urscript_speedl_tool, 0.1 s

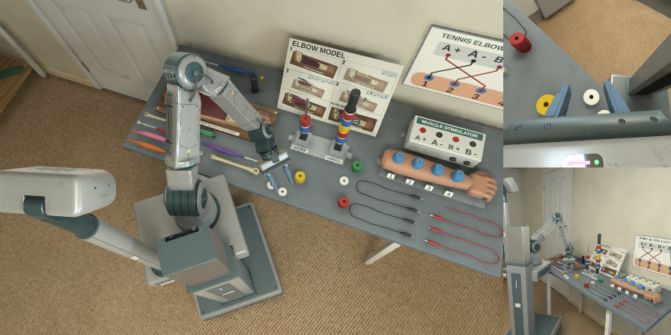R 19 1250 459, 34 71 -62, -88 0 -48, 52. Base. Camera 1324, -7 92 39, 100 8 0

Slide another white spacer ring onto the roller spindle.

speedl(in_tool([-0.005, 0.018, 0.018, 0.00, 0.00, 0.00]), a=5)
rq_move(134)
set_base([0.000, 0.000, 0.00])
